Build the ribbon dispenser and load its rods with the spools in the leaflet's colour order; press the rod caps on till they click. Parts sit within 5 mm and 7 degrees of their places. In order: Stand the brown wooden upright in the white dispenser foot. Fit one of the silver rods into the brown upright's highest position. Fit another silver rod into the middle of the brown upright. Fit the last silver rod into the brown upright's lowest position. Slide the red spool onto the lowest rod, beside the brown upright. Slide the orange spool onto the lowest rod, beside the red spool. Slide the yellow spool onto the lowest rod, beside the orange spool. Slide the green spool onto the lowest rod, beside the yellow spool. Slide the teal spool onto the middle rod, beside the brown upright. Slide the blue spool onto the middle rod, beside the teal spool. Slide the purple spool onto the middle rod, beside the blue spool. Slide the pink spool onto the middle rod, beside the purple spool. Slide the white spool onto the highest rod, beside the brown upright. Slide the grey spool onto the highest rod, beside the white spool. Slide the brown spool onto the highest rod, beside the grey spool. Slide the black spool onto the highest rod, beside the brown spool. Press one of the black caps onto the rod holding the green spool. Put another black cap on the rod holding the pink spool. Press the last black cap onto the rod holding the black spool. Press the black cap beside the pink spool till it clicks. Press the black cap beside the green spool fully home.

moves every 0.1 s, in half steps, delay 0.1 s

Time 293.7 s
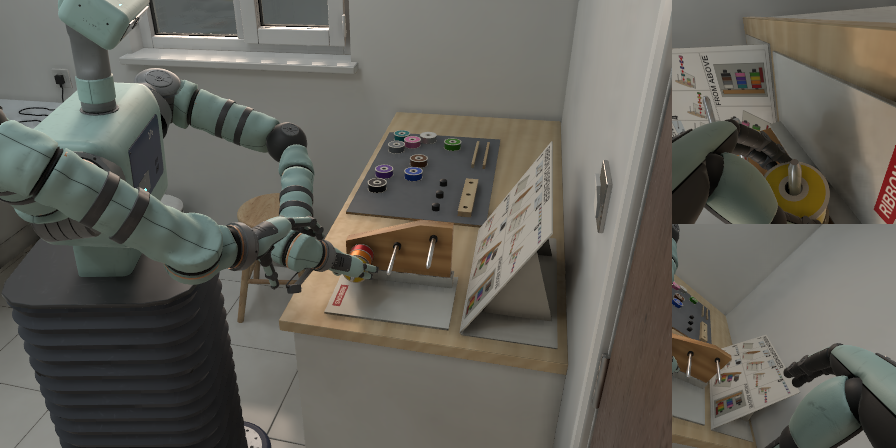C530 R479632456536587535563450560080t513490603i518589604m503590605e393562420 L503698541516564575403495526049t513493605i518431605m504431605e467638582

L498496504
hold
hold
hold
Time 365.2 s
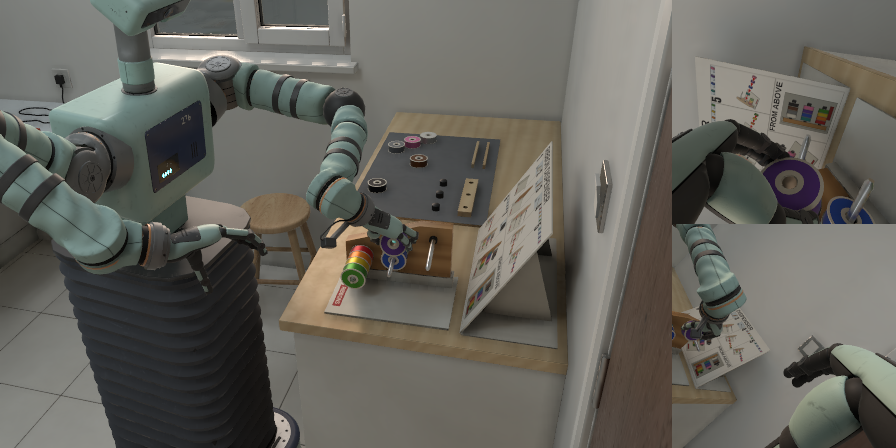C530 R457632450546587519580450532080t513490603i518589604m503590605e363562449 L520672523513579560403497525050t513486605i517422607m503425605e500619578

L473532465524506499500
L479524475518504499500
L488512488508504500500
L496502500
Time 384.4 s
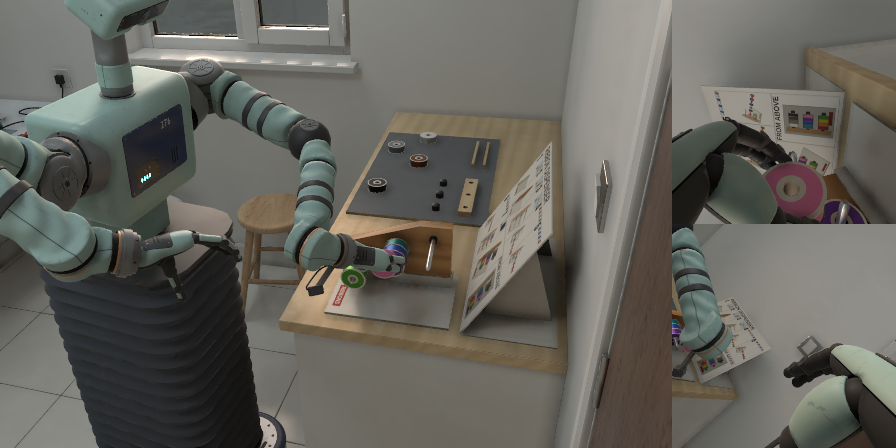C530 R448632446546587519580450532080t513490603i518589604m503590605e354562445 L517679516526564572404510527050t512493605i518431605m503430605e481629562

hold
hold
hold
L500526506504498498500
L502556508506496498500
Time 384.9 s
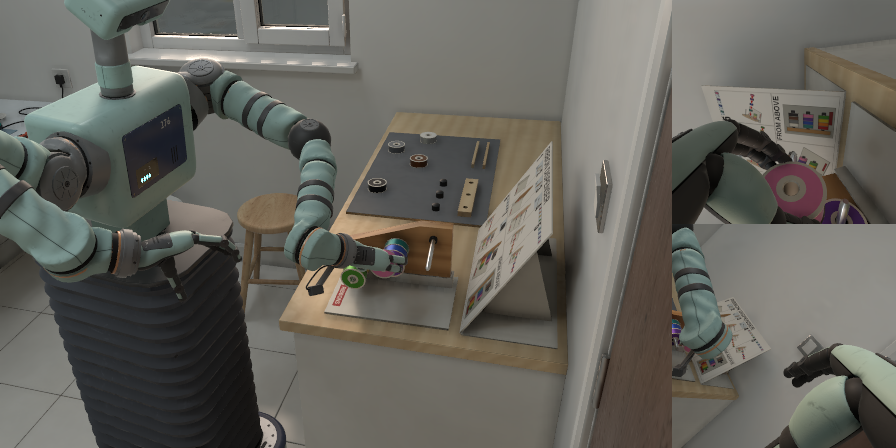C530 R448632446546587519580450532080t513490603i518589604m503590605e354562445 L517680516526564572404510526050t512493605i518431605m503430605e481629562

L506562512506496498500t502486499i499510499m501505500
L507554518504498498500
L507530528502500498500
L507506538
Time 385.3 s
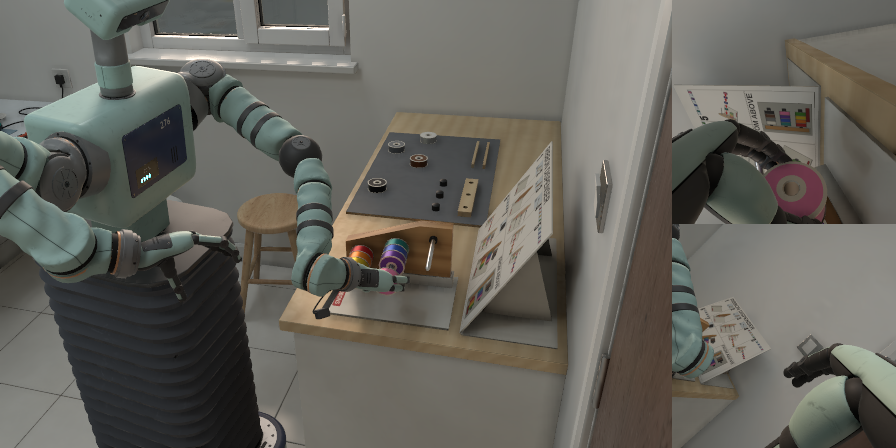C530 R448633446546587519580450532080t513490603i518589604m503590605e354562445 L518692518525560576403510524050t513493605i518431605m504430605e476637559

L509496542
L509496542e527492535
L507496540e523490531
L507494534
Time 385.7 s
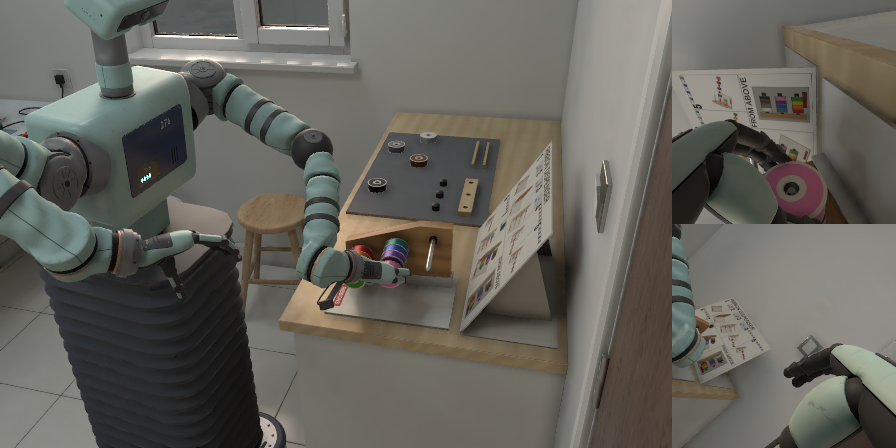C530 R448632446546587519580450532080t513490603i518589604m503590605e354562445 L521693527526560576404510525050t513493605i518431605m504430606e482637567

L503494522
hold
hold
hold
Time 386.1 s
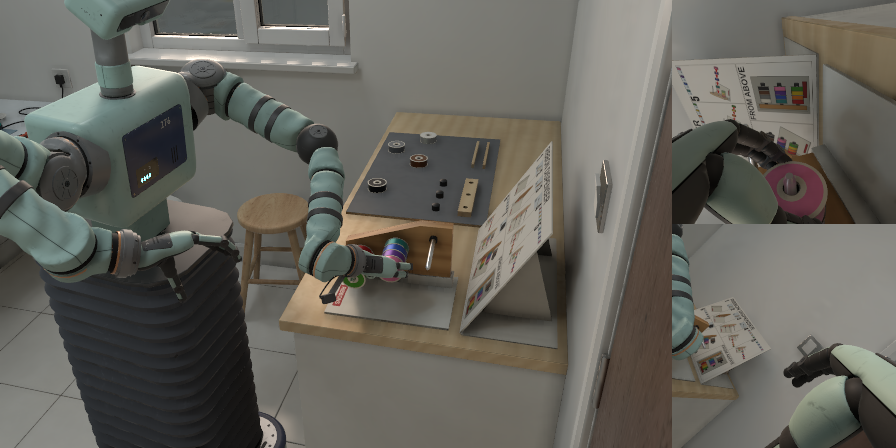C530 R448632446546586519580450532080t513490603i518589604m503590605e354562444 L521693531526560576404510525050t513493605i518431605m504430606e484636571

Lt500493500i500505500m500503500
Lt499500500i500501500m500501500
Lt500501500i500499500m500499500
Lt500501500i500498500m500498500
Lt500502500i500497500m500497500
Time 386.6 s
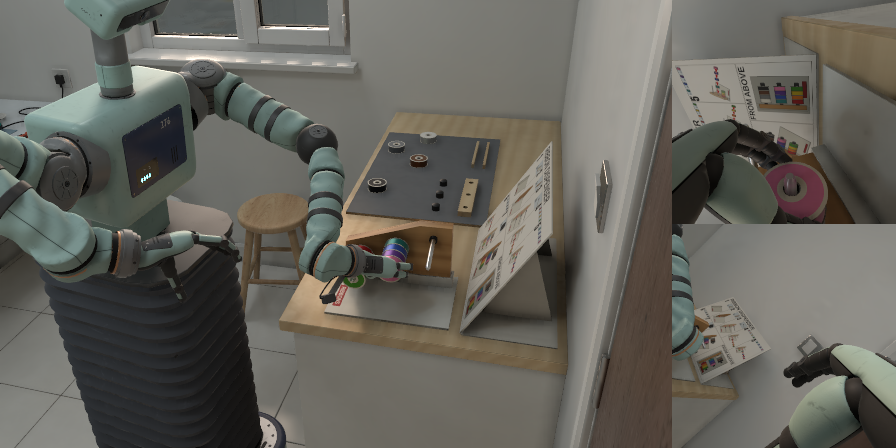C530 R448632446546587519580450532080t513490603i518589604m503590605e354562444 L521693531526560576404510525052t513494605i518431605m504429606e484636571

Lt500502500i500497500m500497500
Lt500506500i500493500m500494500
Lt500504500
hold
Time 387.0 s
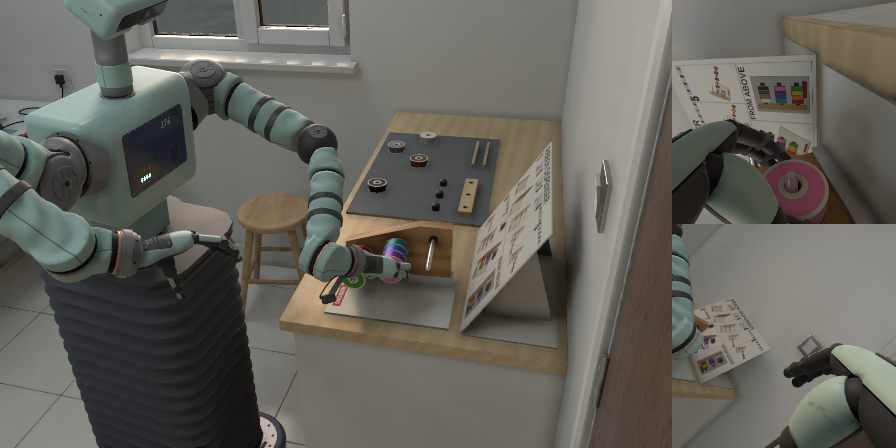C530 R448632446546587519580450532080t513490603i518589604m503590605e354562444 L521693531526560576404510525057t513496605i518427605m504426606e484636571

hold
L496488492
L489474474
L485458465
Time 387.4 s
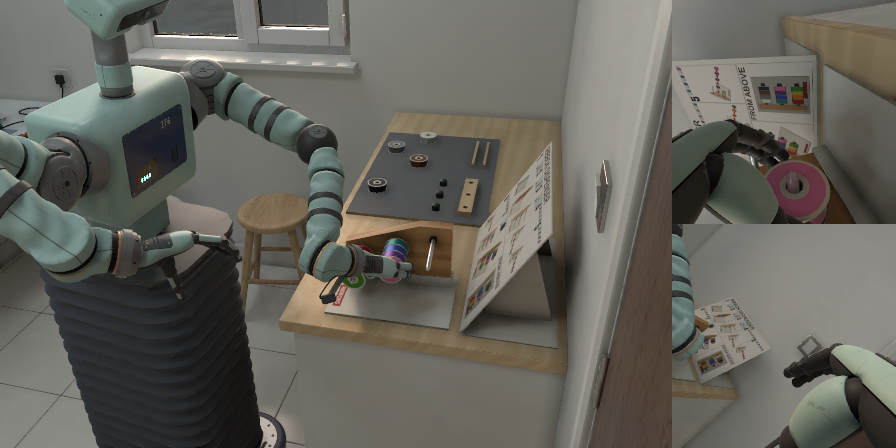C530 R448632446546587519580450532080t513490603i518589604m503590605e354562444 L521692530526560576404510525065t513500605i518422605m504422606e484635570

L487444468498500500500
L500442490492496498500
L521448527480490495500
L538454557472486493500
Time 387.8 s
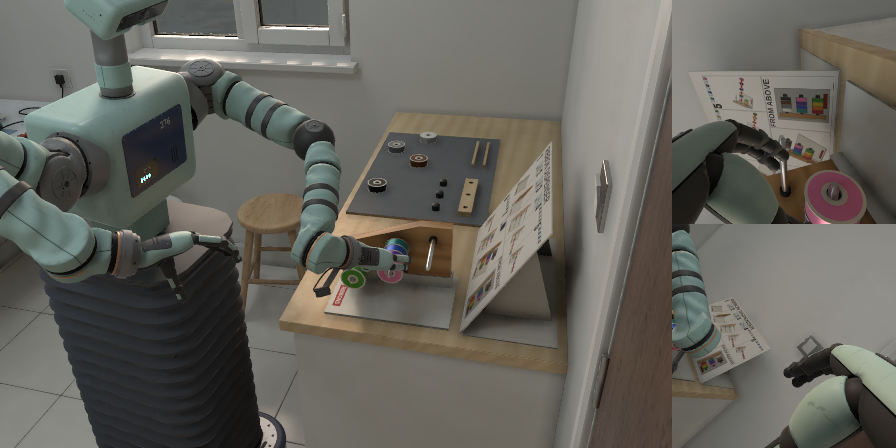C530 R447633446546586519580450532080t513490603i518589604m503590605e354562444 L519682523525562575403511523065t513500605i518422605m504422606e484630567

L544458570470486493500
L544462572470484493500
L542462569470484493500
L542462567470484493500
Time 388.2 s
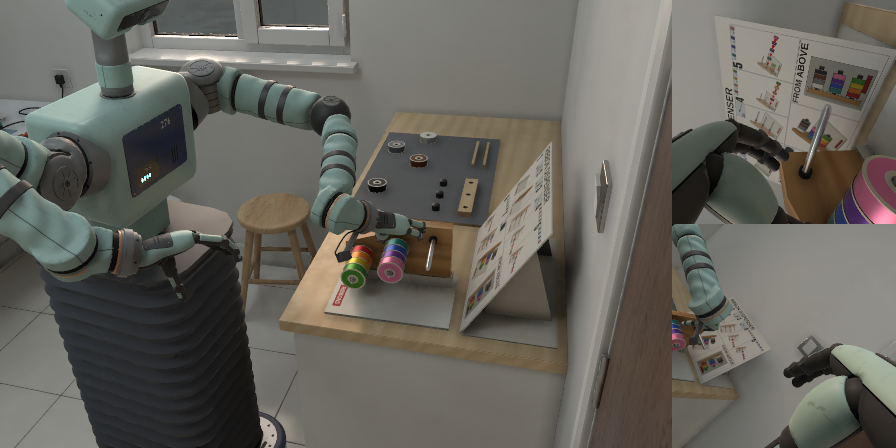C530 R448632446546587519580450532080t513490603i518589604m503590605e354562444 L527674535522574563402519512065t513500605i518422605m504422606e493623584

L542462567470484495500
L544462570470484493500
L544464572470484493500
L544464572470486493500
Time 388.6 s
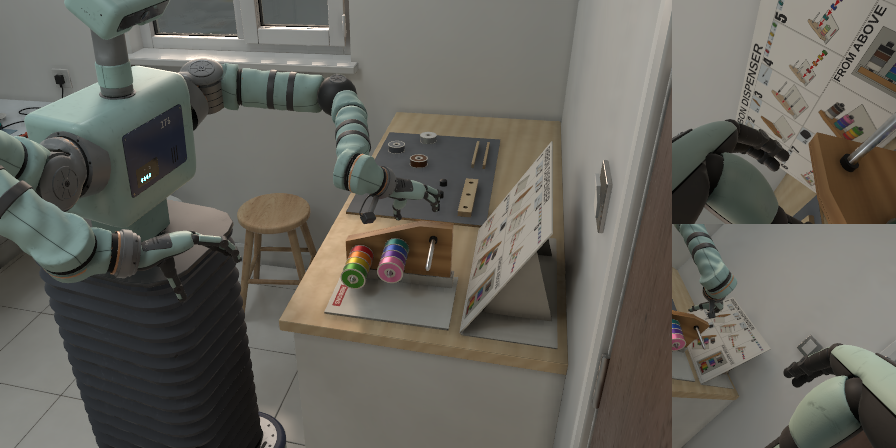C530 R447632446546586519580450532080t513490603i518589604m503590605e354562444 L538666550519587544403525493065t513500605i518422605m504422606e496618602

L542464569468486493500
L542464569468484493500
L544462570470484493500
L540466565472486493500
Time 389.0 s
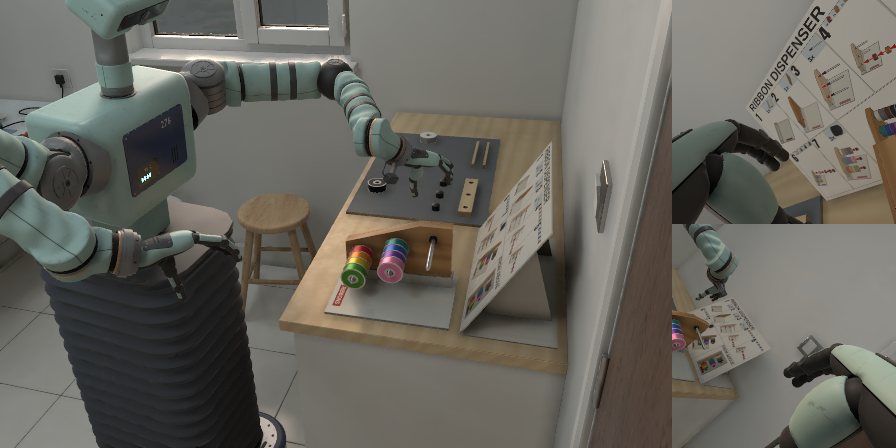C530 R448632446546586519580450532080t513490603i518589604m503590605e354562444 L548659565520595524407526476065t513500605i518422605m504422606e494614620

L530470555478490495500
L519480537486494498500
L508490514494496498500
L502496502498498498500
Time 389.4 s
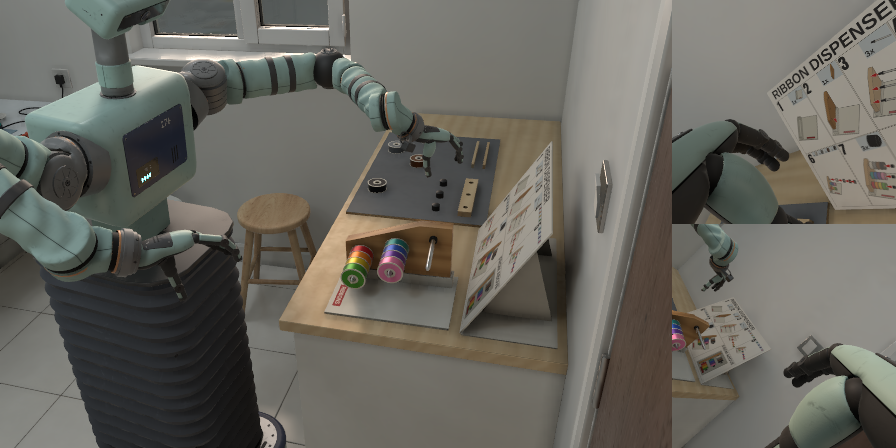C530 R448632447546587519580450532080t513490603i518589604m503590605e354562444 L555653576522597510410524464065t513500605i518422605m504422606e491612631

hold
hold
L496496502
hold
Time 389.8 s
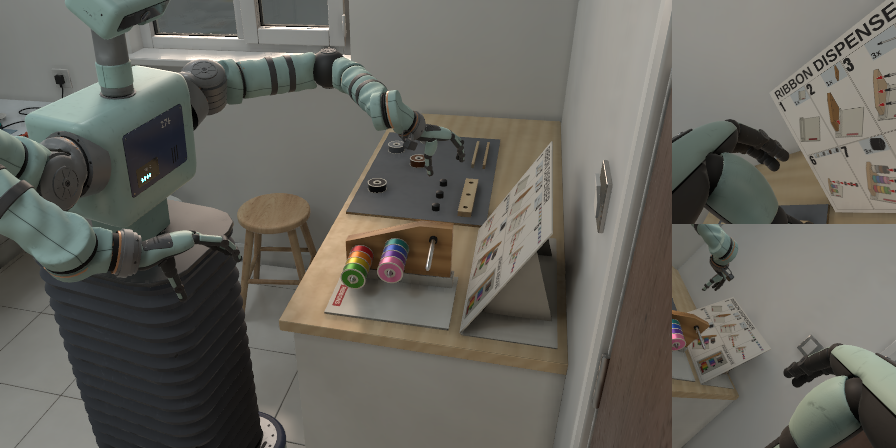C530 R448632446546587519580450532080t513490603i518589604m503590605e354562444 L555653576523597510410525463065t513500605i518422605m504422606e491612631

B501506505
B502517513
B503528523
B504539531
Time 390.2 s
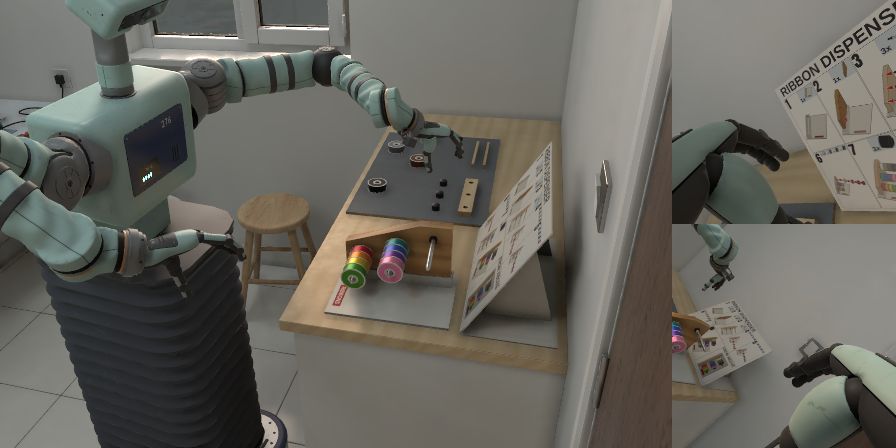C530 R449633448546586520580449533080t513490603i518589604m503590605e358562447 L555652579523597510411525462065t513500605i518422605m504422606e491612636

B505548539
B506555545
L498498504 B506560548
B506563550
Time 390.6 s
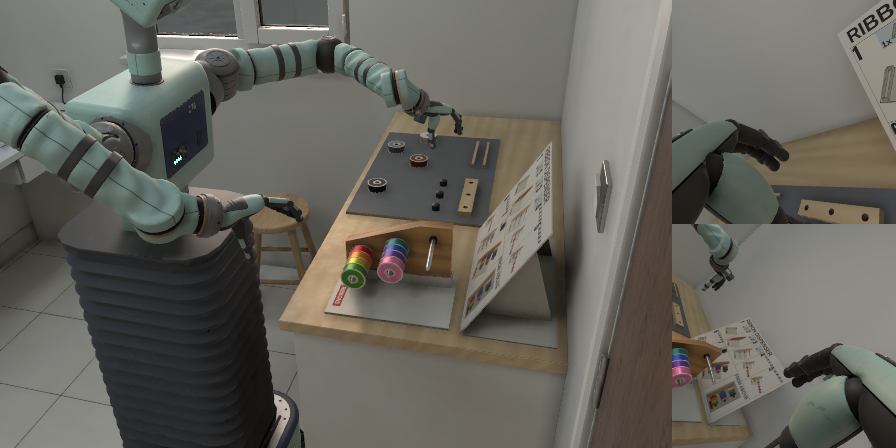C530 R473632477543587525575450543080t513490603i518589604m503590605e380562462 L562653620521597513416525451065t513500605i518422605m504422606e491612666

B506563551
B506561550
B505557547
B505551541
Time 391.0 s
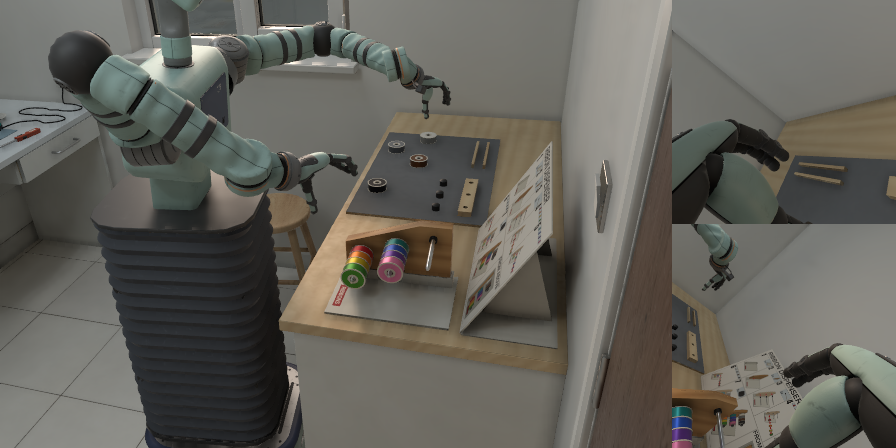C530 R496632516539587531568450554080t513490603i518589604m503590605e407562487 L562653671519597516425525439065t513500605i518422605m504422606e485612706

B504542534
B503532526
B503521517
hold
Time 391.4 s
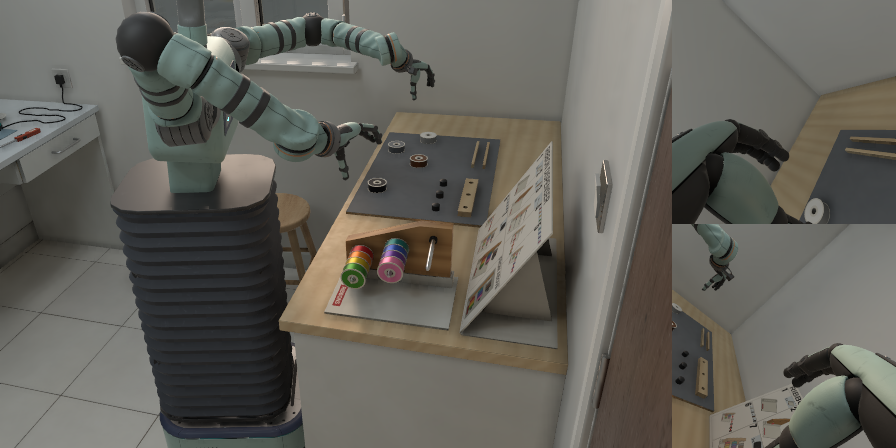C530 R508632546535587535562450561080t513490603i518589604m503590605e422562507 L557654708517597517432524431065t513500605i518422605m504422606e477612732

hold
hold
hold
hold
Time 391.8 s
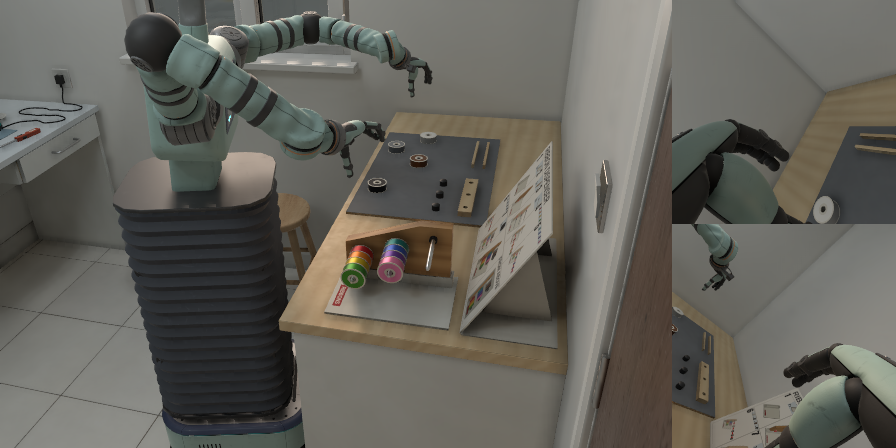C530 R509633548535587536561450562080t513490603i518589604m503590605e424562509 L556653710517597518432525431065t513500605i518422605m504422606e476612735

hold
hold
hold
hold
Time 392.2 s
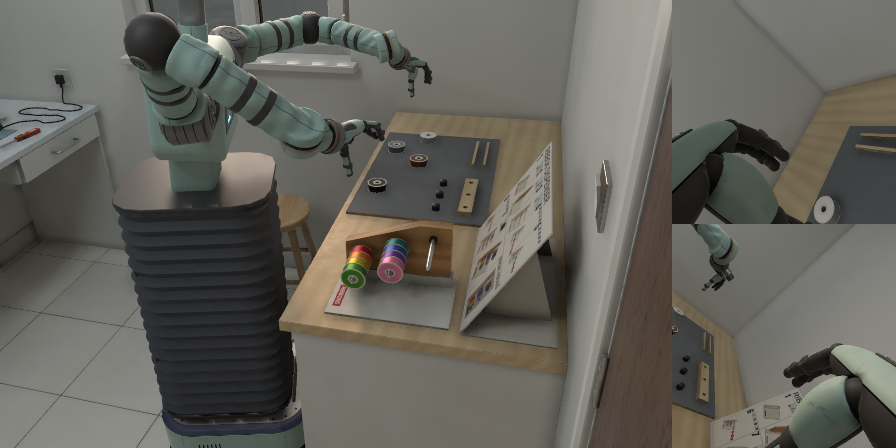C530 R509632549535587536561450562080t513490603i518589604m503590605e424562509 L556653711517597518432525430065t513500605i518422605m504422606e476612735

L499516518492496494500t500503500i500497500m500497500
L501538544484492487500t500508500i500491500m500492500
L502554562479490483500t500509499i500492500m500490500
L504560570477490479500i500494499
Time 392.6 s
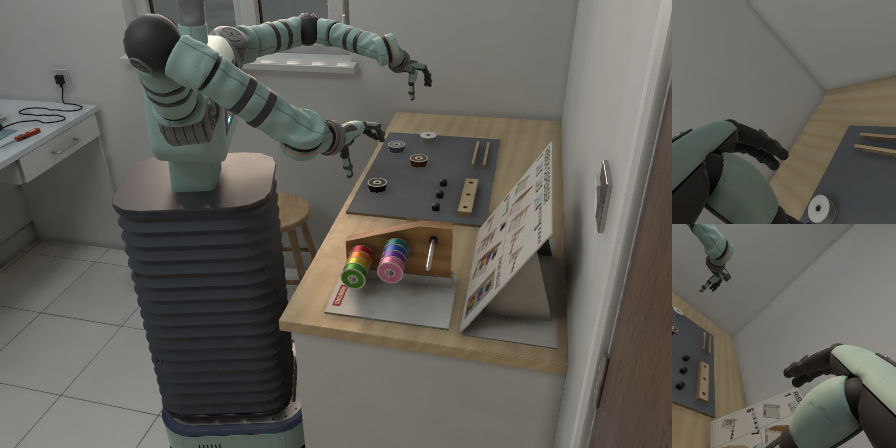C530 R509633548535586536561450561080t513490603i518589604m503590605e424562509 L557657714521597513436524427072t513503605i518418606m504419606e473614738

L504562570475490479500
L502564568475488479500
L502562566475488477500
L504562566475490477500
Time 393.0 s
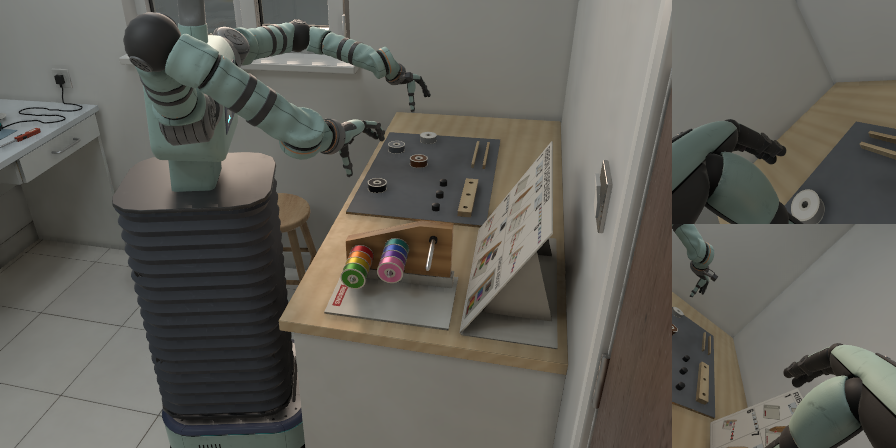C530 R509632548535587536561450562080t513490603i518589604m503590605e424562509 L559672729534594497445518418081t513509604i518414605m504411606e465620744

L504562566475490479500e478528509
L504564568475488479500e484532503
L502564568477488477500e486540500
L502562566477488477500
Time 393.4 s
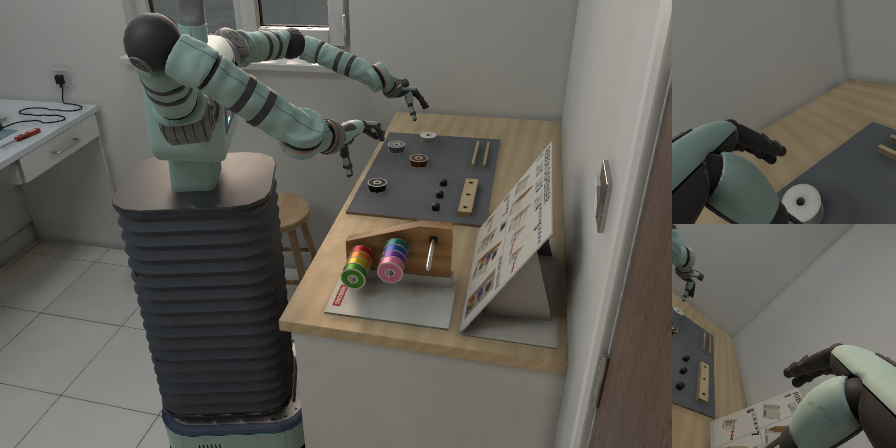C530 R509632548535587536561450562080t513490603i518589604m503590605e424562509 L560684741548587485453510412081t513509604i518414605m504411606e460627746

L502554556479490481500
L503540542484492485500
L499522522
L498504506498498498500
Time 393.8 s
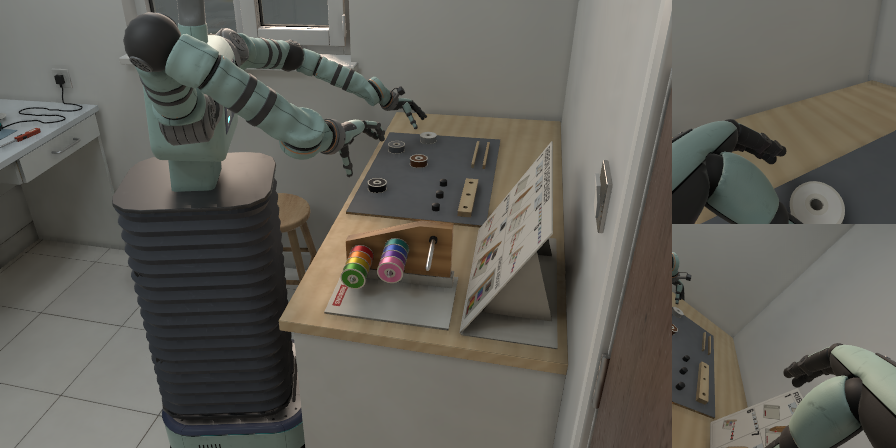C530 R509632548535587536561450562080t513490603i518589604m503590605e424562509 L562697754561576476461501408081t513509604i518414605m504411606e458636744

hold
hold
L508512496t500494501i500501500m500502500
L516528493t500492501i500503500m500504500
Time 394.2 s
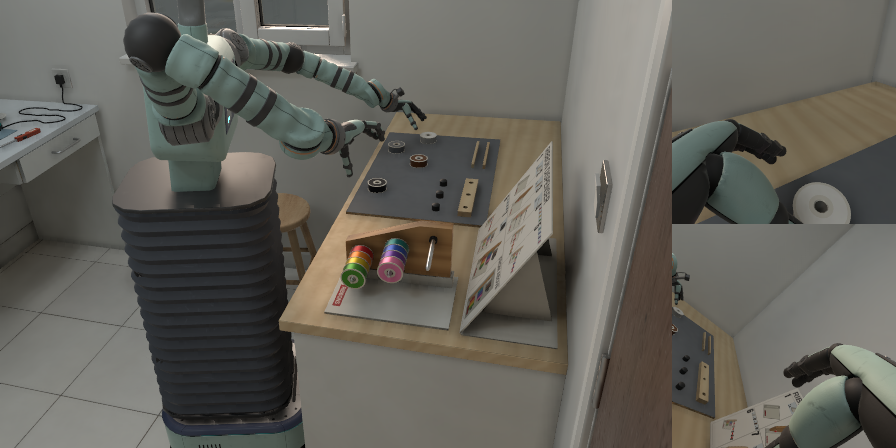C530 R509632548535587536561450562080t513490603i518589604m503590605e424562509 L562699756563574475463500407081t513509604i518414605m504411606e458637744

L520532491i500502500
L522532491500500498500t500495500m500504500
L520530491t500496500m500504500
L516526493t500496500m500504500
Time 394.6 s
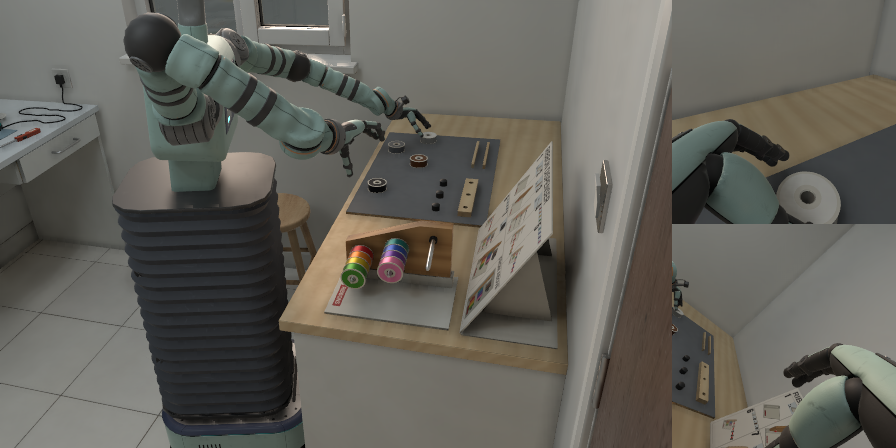C530 R509632548535587536561450562080t513490603i518589604m503590605e424562509 L566706754563573474462500407071t513501605i518421607m504415606e464642738

L508514496t500496500i500492498m500504500
Lt500496500m500504500
L498496500500500500500t500496500m500504500
Lt500496500m500504500
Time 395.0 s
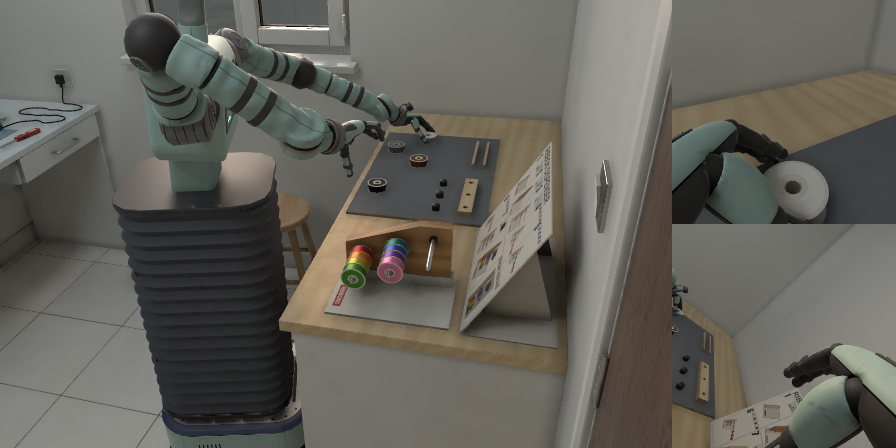C530 R509632548535587536561450562080t513490603i518589604m503590605e424562509 L569710754563573475462500407066t513497605i518415606m504420606e467646733

Lt500496500m500505500
Lt499496500m500505500
Lt499496500m500505500
Lm500505500
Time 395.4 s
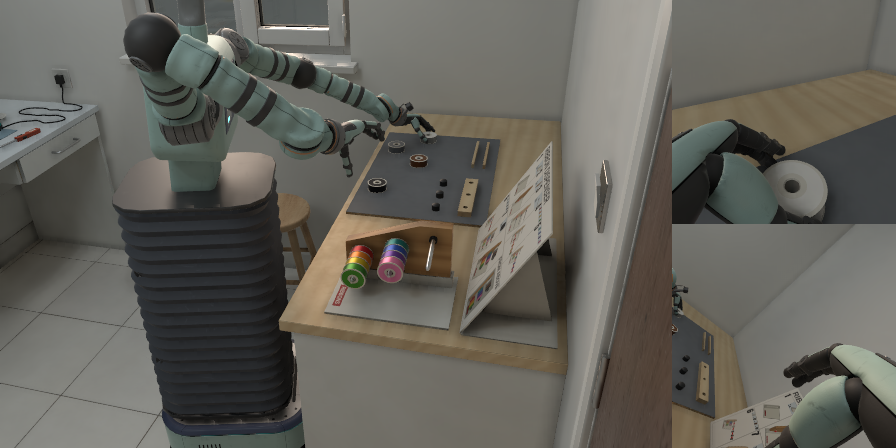C530 R509632548535587536561450562080t513490603i518589604m503590605e424562509 L569710754563573474462500407060t513492605i518413605m504426606e467645733

Lt500499500i500501501m500501500
L498492500t501494499i500505501m500502499
L496472498t501489499i500508502m500503499
L496448494502502500500t501487499i500507502m500505499
L495436480508506504500t500488499i500506501m500508499e489454534
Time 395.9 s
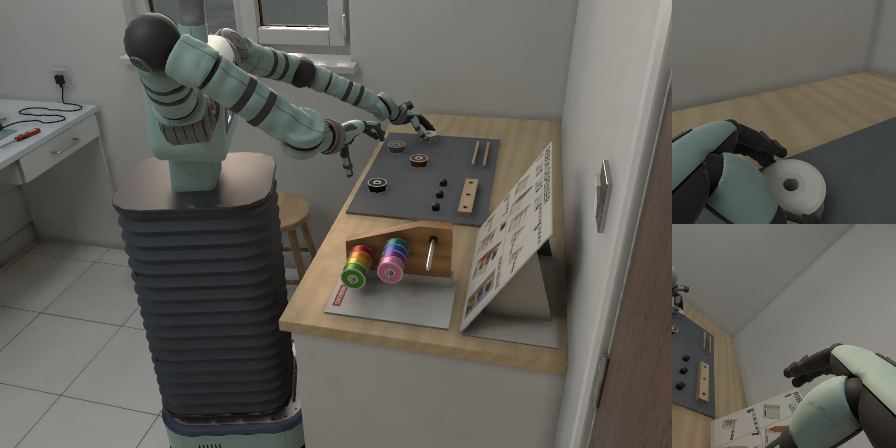C530 R509632548535587536561450562080t513490603i518589604m503590605e424562509 L569708754563573475462500407055t513489604i518418606m504426605e466644734

L491430464514508510500t500490499i500505501m500510499
L488428450518512515500i500504500m500511499
L486426437521516519500t499490499
L486426433525516519500i500502500
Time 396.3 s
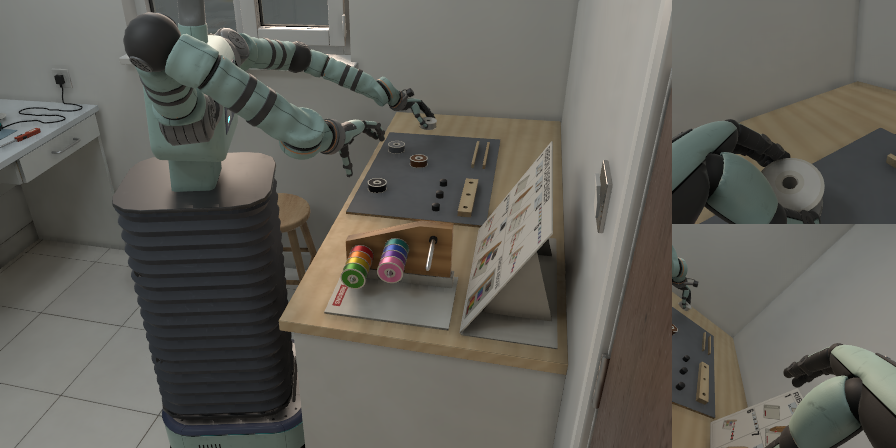C530 R509632548535587536561450562080t513490603i518589604m503590605e424562509 L567694747557580478457506410050t514487605i518423607m503426605e464634742

L488428434525516519500
L488430434523518521500e516454499
L486430433523518521500e522454493
L486428433525516519500
